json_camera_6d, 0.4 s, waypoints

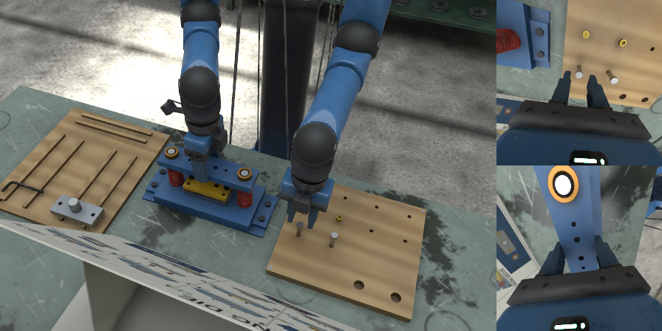R -90 1 980, 0 66 75, 36 -70 62, 56. L 113 109 929, -1 65 76, 94 27 -22, 33. Base. Camera 842, 1 -66 -75
{"right": {"position": [-0.090, 0.001, 0.980], "rotation": [-0.934, -0.270, 0.234, 0.358, -0.702, 0.616], "gripper": 0.056}, "left": {"position": [0.113, 0.109, 0.929], "rotation": [0.353, -0.705, 0.614, 0.935, 0.273, -0.225], "gripper": 0.033}, "base": [0.000, 0.000, 0.000]}

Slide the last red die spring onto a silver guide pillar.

{"right": {"position": [-0.090, 0.004, 0.985], "rotation": [-0.934, -0.271, 0.235, 0.358, -0.702, 0.616], "gripper": 0.046}, "left": {"position": [0.113, 0.108, 0.929], "rotation": [0.353, -0.705, 0.615, 0.935, 0.273, -0.225], "gripper": 0.033}, "base": [0.000, 0.000, 0.000]}
